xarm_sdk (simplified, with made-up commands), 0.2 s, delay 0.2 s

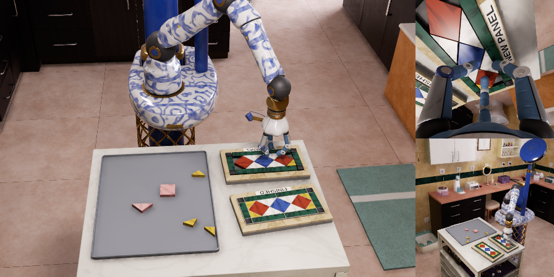R 387 366 876, -1 1 -100, -55 84 1, 30, tips 0 -23 147, 20 12 147, -20 11 146. Base. Camera 1767 32 2001, -79 6 -61, 7 100 1
arm.set_servo_cartesian([386.7, 365.7, 876.1, 179.5, -0.2, -147.0])
arm.set_gripper_position(179)
arm.move_thumb(0.0, -23.1, 146.5)
arm.move_index(19.8, 12.0, 147.2)
arm.move_middle(-19.6, 11.3, 146.4)
base.move(0.0, 0.0, 0.0)

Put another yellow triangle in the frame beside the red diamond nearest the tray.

arm.set_servo_cartesian([447.0, 303.2, 897.1, 179.5, -0.2, -145.2])
arm.move_thumb(0.0, -22.6, 146.5)
arm.move_index(20.0, 12.0, 147.1)
arm.move_middle(-19.3, 11.3, 146.4)
base.move(0.0, 0.1, 0.0)
